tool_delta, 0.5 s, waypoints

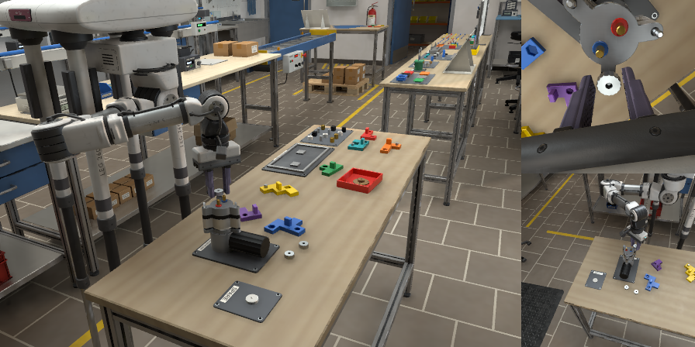R -125 481 1048, -1 100 0, -89 -1 -46, 31. Base. Camera 628, -1 39 92, 100 4 0

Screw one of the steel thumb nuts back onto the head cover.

R500500500499501409489 B500500500
